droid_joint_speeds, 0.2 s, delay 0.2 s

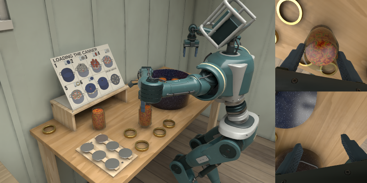R joints 116 69 -102 95 -80 102 -105, 440 -401 250, -1 0 -100, -75 -66 1, 80. L joints 118 74 -121 129 93 -82 72, 340 299 132, -1 1 -100, 33 -94 -1, 66. Torso joints 307. Base. Camera -298 1151 765, 56 -69 -45, -77 -64 1

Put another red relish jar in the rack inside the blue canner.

[0.00, 0.00, 0.00, 0.00, 0.00, 0.00, 0.00, 0.27, 0.33, -0.65, 0.31, -0.40, 0.68, -0.21, 0.28, 0.49, 0.002, 0.000, 0.000, 0.00]
